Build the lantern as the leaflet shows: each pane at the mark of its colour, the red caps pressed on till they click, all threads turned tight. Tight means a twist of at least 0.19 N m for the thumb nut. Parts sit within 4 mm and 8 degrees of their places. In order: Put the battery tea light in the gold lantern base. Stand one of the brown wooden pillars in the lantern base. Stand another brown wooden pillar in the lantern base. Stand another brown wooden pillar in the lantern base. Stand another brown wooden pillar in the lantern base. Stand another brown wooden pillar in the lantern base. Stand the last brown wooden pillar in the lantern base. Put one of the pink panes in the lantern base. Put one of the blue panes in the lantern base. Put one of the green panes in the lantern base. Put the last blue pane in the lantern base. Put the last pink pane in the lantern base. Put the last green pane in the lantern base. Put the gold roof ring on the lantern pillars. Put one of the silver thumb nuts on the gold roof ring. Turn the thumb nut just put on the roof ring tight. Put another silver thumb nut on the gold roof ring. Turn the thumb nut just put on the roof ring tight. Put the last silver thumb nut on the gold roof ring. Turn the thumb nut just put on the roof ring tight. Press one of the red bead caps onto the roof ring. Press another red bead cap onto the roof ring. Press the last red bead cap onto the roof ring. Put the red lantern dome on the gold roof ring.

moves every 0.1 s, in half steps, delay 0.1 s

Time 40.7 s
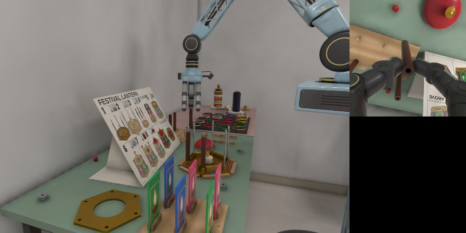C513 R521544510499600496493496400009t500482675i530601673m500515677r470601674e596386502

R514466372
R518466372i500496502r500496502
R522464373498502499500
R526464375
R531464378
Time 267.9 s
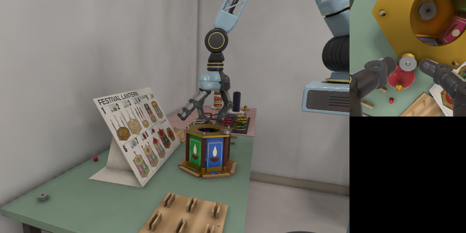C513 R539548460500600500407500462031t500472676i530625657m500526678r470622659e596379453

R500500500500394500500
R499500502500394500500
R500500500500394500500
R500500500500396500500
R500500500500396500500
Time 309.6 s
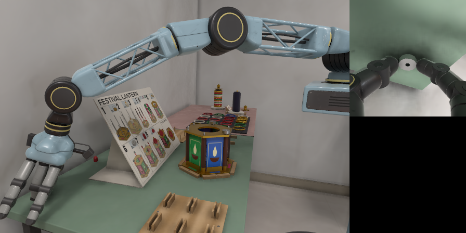C513 R413584389471596499506500400022t500476676i530623658m500521678r470625657e536477423

Rt500505498i500496504m500492497r500493506
Ri500493506
Rt500504499i500494505m500495498r500492506
Rt500503499m500497499r500493505
Ri500498501r500494504
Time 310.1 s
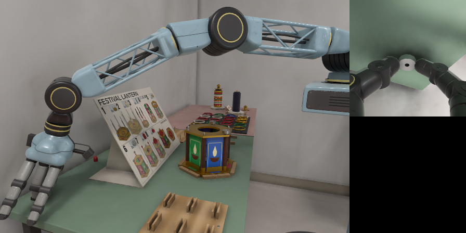C513 R413585389471596499506500400020t500477676i530616665m500520678r470616664e536477423

Ri500501499r500494504
hold
hold
R506500501499500497500
R515500501500500496500r500501500
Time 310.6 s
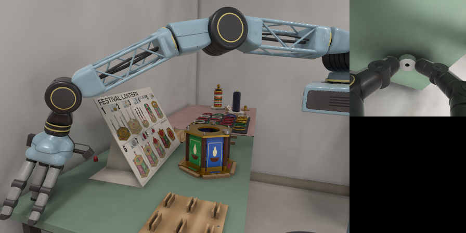C513 R413585389471596499506500400021t500477676i530612667m500520678r470610668e536477423

R523500502501500494500
R528500502500500491500
R530500503499500488500r500502499
R531500504500500487500r500503498
R536500504502500486500r500504497
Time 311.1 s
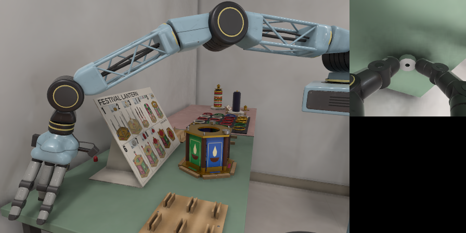C513 R419585389478597498506500400020t500477675i530613667m500520678r470612667e536472424

R537500502502500486500t500502500r500504497
R537500502500500487500
R536500504500502487500r500502498
R538500504501502485500
R535500501501500485500
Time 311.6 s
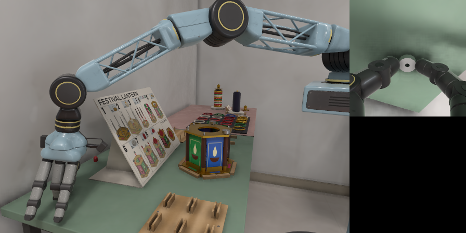C513 R428585390489599500505500400021t500476676i530613667m500520678r470616665e536469425

R533500500500500487500t500503499r500497502
R528500502501500489500m500496499r500495503
R523500502500500491500
R520500500502500492500
hold
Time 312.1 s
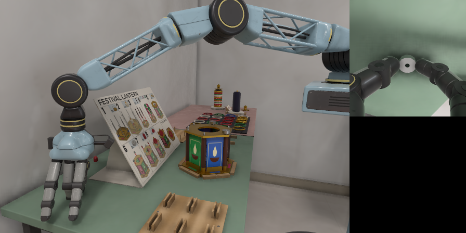C513 R436585390498600500506500400021t500477676i530613667m500520678r470611667e536467426

hold
hold
Rt500502499i500503498m500497499
Rt500501500i500501499m500499500
Rt500499500i500501500m500501500
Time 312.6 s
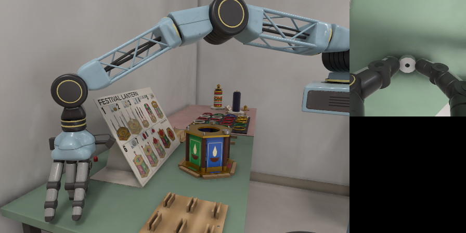C513 R437585390500600501506501400021t500477676i530613667m500520678r470611667e536468426

Ri500499501
Rt500499500m500501500
Rt500498500m500501500
Rt500496500m500503500
Rm500503500
Ri500505496m500503500r500506496
Rt500499500i500508493r500510493
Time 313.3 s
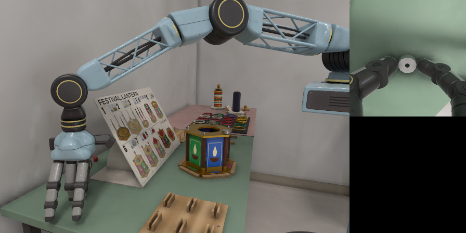C513 R437585390500600501506501400029t500472676i530613667m500524678r470611667e536468426

Ri500509493r500510493
hold
R500500500
hold
Ri500501499r500501499
Rm500501500
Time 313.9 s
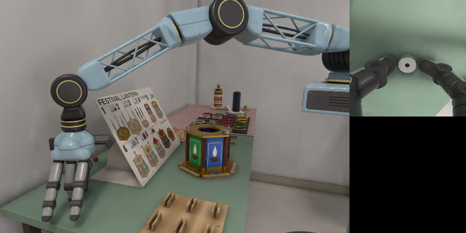C513 R437585390500600501506501400030t500472676i530623659m500526678r470622659e536468426

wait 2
R502500501t500504500i500502498m500497500r500502498
R502502501t500505500m500496500
Rt500505500
Rt500505500m500496500
Rt500505500m500496500
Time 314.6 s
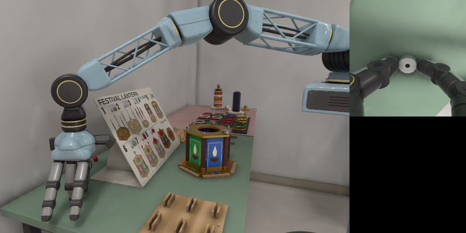C513 R437585390500600501506501400022t500476676i530625657m500522678r470624657e536468426

R500502500t500501500m500500501
Rt500503499i500498501m500496499r500499501
Rt500505498i500493506m500491497r500493506
Rt500507497i500493506m500488496
Rt500507497i500492506m500489496r500492506
Rt500508497i500492506m500488496r500492506
Ri500492506m500489496r500492506
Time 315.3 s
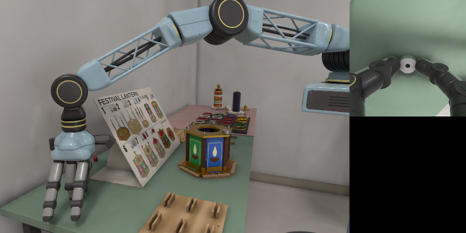C513 R437585390500600501506501400019t500478676i530616664m500520678r470616664e536468426

Ri500492505r500492505
Ri500492505r500492505
Ri500492505r500492505
Ri500492505r500492505
Ri500492504r500492504
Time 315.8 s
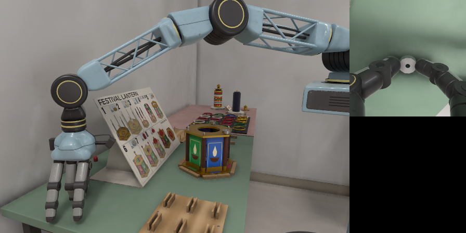C513 R437585390500600501506501400019t500478675i530604672m500520678r470605672e536468426

hold
Ri500495502r500496502
R503496499i500496502r500496502
R519474498498492499500
R537450496498482499500
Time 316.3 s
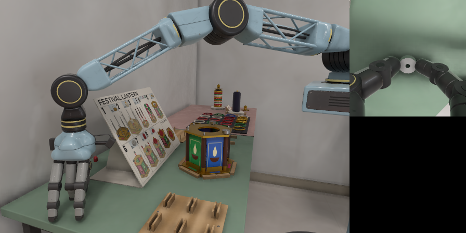C513 R437585390500600501506501400019t500478675i530595676m500520678r470596676e537465426

R563440492500472500500
R584448486500464500500
R599454482500456500500
R611452484501450498500
R620450486501446498500
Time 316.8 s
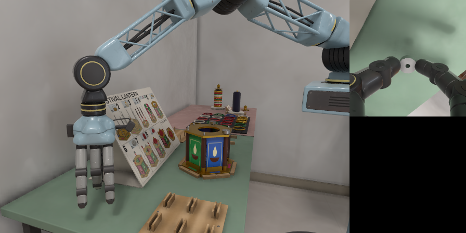C513 R456572387499600500535500406019t500478675i530594677m500520678r470595677e545436430

R622450489501444498500
R621448502500440496500
R619446520500436496500
R609446545502434496500
R600448565501434498500
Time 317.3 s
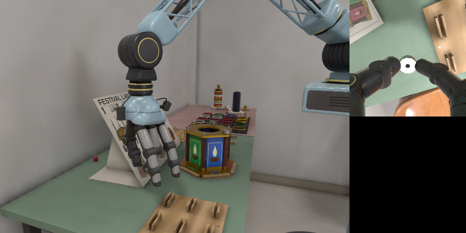C513 R486559388499600500578501437019t500478675i530594677m500520678r470595677e560411440

R586450585502434496500
R571454602500436496500e555440590
R555458612500440496500
R546462614499444497500
R541464614501448498500
